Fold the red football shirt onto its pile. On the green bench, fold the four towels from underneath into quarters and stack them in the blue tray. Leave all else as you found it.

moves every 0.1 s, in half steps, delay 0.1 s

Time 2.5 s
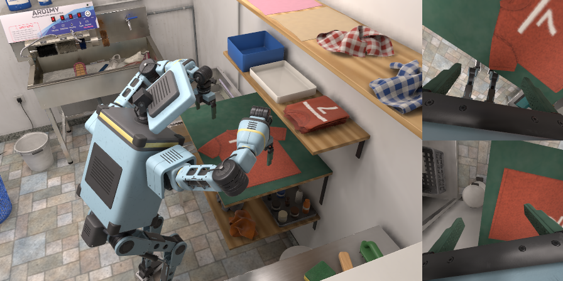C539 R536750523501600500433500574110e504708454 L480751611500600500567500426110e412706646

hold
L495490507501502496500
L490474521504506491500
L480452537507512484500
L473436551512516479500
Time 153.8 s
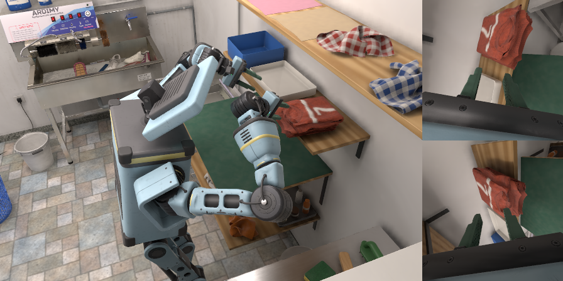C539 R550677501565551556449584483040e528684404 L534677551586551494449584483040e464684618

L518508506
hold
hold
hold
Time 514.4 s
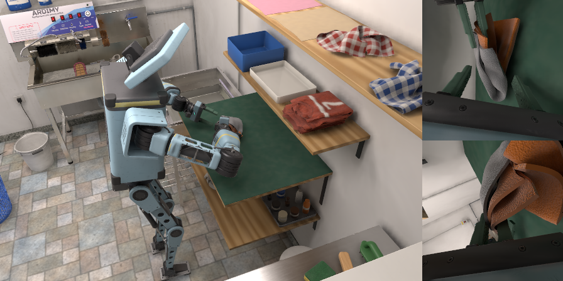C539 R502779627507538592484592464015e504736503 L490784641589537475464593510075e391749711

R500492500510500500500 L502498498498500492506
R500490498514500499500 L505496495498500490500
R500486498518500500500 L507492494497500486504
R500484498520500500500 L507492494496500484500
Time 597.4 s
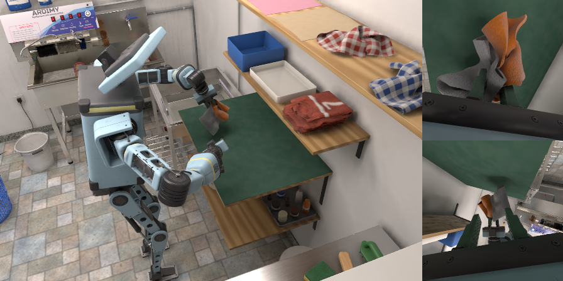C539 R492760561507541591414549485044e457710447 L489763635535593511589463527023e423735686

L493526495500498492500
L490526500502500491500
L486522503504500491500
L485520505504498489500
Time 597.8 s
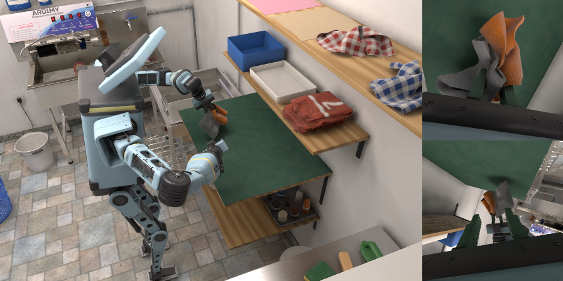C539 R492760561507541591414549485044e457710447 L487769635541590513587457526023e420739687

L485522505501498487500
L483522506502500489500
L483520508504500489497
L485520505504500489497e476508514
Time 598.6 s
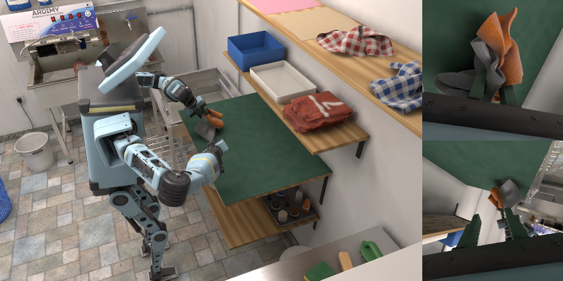C539 R492760561507541591414549485044e457710447 L479778637554582517578443525023e409745692

L480518504503500487497e462542496
L480518504503500487497e460540497
L483518506504500489497e460538495
L487514505504498491497e468530493
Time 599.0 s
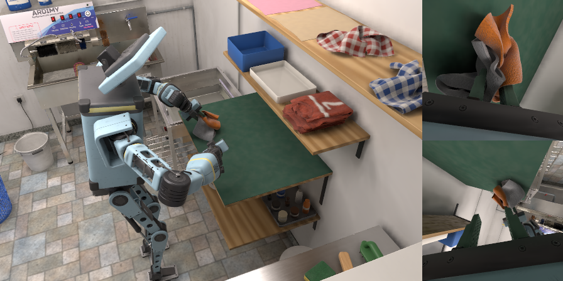C539 R492760561507541591414549485044e457710447 L475782638561577519574436523023e401754691

L490510502503498493497e474520496
L494506501501500496497e485512499
L498502500500500498497
L500500500500500498497
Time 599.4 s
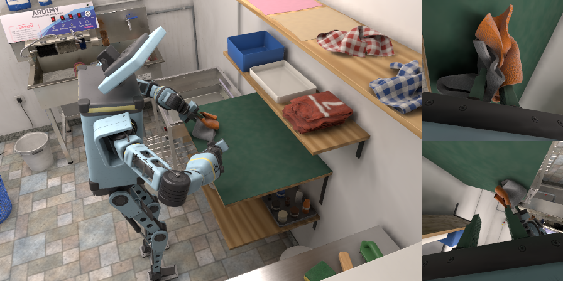C539 R492760561507541591414549485044e457710447 L473784639563575520571434522023e396759690

L502496500502500498497
L500500500502500500497
L500500500500500500497
L500500500500500498497
L500500500500500498497
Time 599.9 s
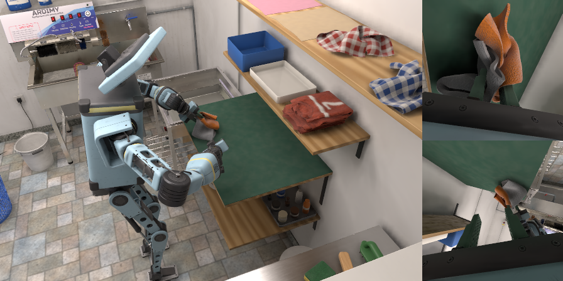C539 R492760561507541591414549485044e457710447 L473784639563575520571434522023e396759690

L500500500500500500497
L500498500500500500497
L502498500500500498497
L500500500502500498497
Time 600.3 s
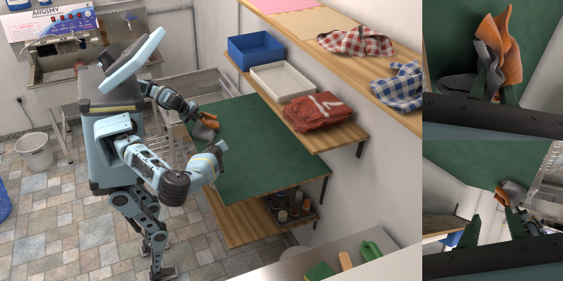C539 R492760561507541591414549485044e457710447 L473784639563575520572434522023e396759690

L500500500502500498497
L500500500500500498497
L500500500500500500497
L500500500500500500497
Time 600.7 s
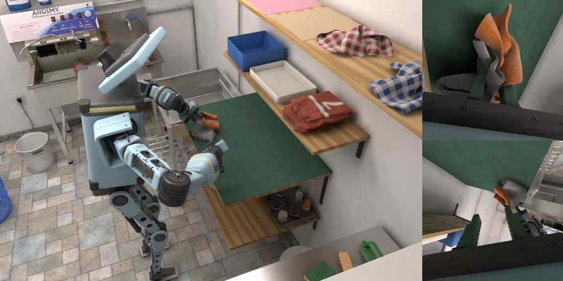C539 R492760561507541591414549485044e457710447 L473784639564575520571433522023e396759690

hold
hold
L500500500500498498497
L500500500502500498497
L500498500502500500497
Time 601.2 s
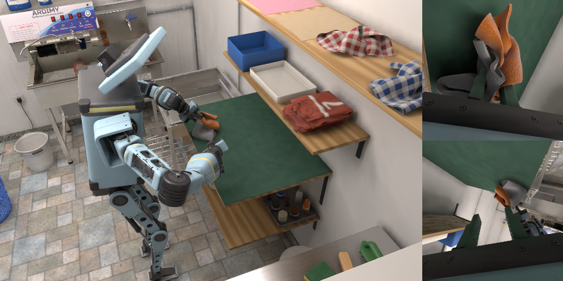C539 R492760561507541591414549485044e457710447 L473784639564575520571433523023e396759690

hold
hold
L500500500500500498500
hold
hold
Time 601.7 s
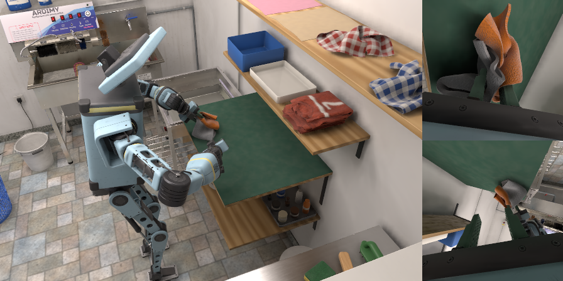C539 R492760561507541591414549485044e457710447 L473784639563575520571434522023e396759690

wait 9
L497502503502500498500
L493506504501500496500e481510498
L487510505502500491500e469518499
L483512508502500491500e465518500
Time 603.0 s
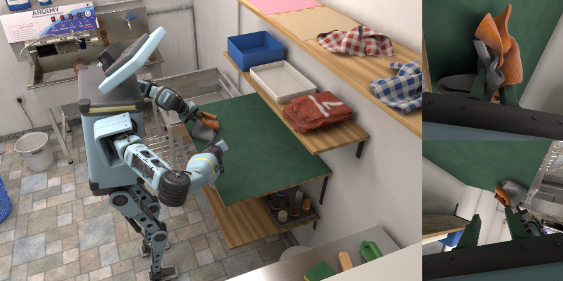C539 R492760561507541591414549485044e457710447 L472785639564574520571433522023e394760690

L481514508502500491500e463516500
L484512510504498491500e463514500
L483512508504498489500e461514499
L481512508502500489500e459512501
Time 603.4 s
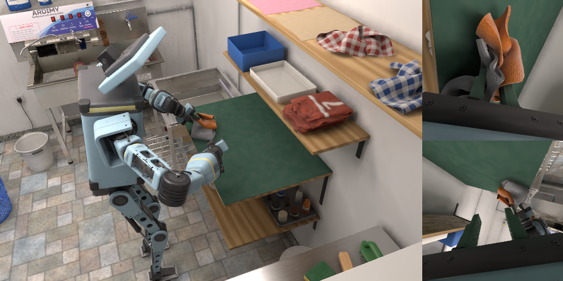C539 R492760561507541591414549485044e457710447 L469788641569570522566428521023e386763690

L481514508502500491500e459512501
L481512508504500491500e461510499
L481510508504500491500e461508499
L479510509502500491500e459508499
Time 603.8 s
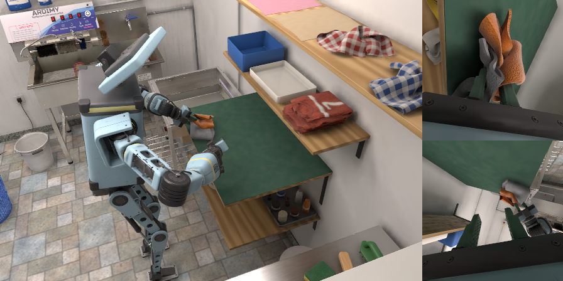C539 R492760561507540591414549485044e457710447 L465790642573564523561423519023e378766690

L479510509502498491500e459506499
L479508509504498491500e461504499
L480508511504500491500e459504499
L479512509502500491500e459504499
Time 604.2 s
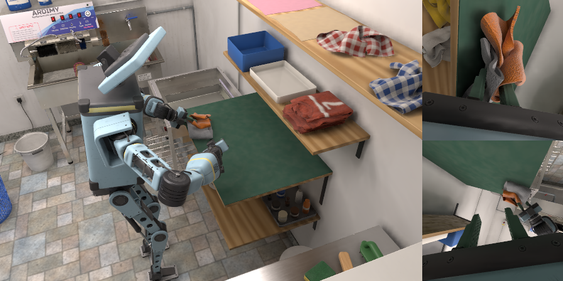C539 R492760561507540591414549485044e457710447 L461792644577559524556419518023e369767690

L483508506503500493500e466504495
L489502505503500495500e474502494
L493502504e485502495
Le494502499
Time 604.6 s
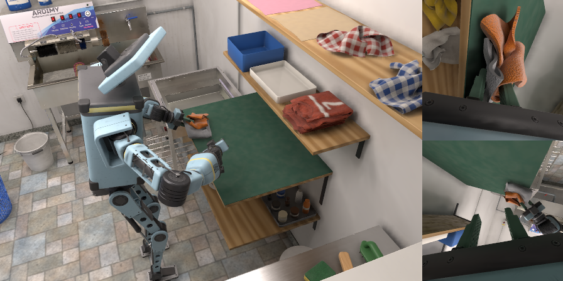C539 R492760561507540591414549485044e457710447 L457794646580555525553416516023e362768689

hold
L500500502500498498500
hold
hold
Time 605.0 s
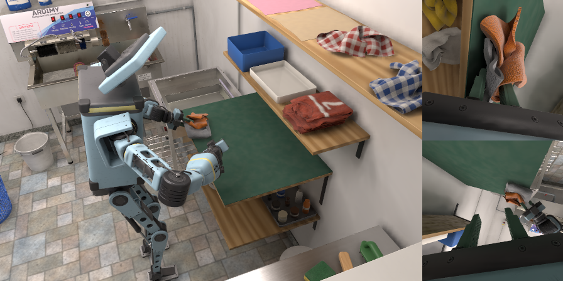C539 R492760561507541591414549485044e457710447 L457794646580554525552416516023e361768689

hold
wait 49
L492502500504500491500e477506491
L484502500506500482500e453512482
L480502500506498480500e446512479
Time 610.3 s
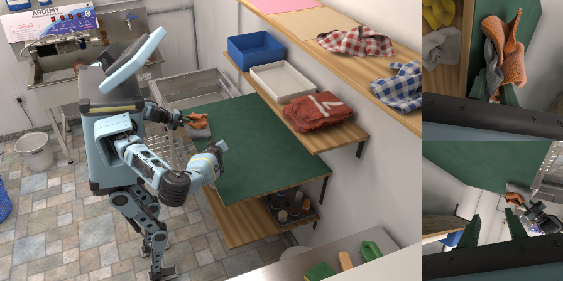C539 R492760561507541591414549485044e457710447 L456794646582551526548414515023e359768689

L479502499506498480500e452508480
L483502498506500482500e459504483
L485504499505500487500e465504483
L492502500502500491500e479504490
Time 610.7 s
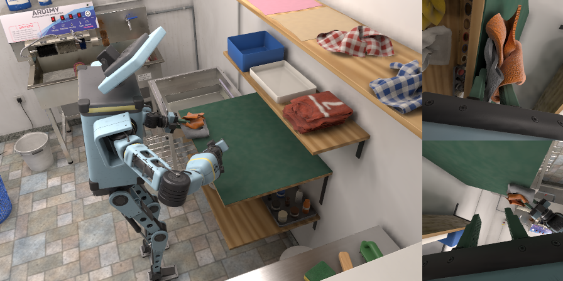C539 R492760561507541591414549485044e457710447 L452795646588538528537408511023e349770684

L496500499
hold
hold
L500494500502500498513
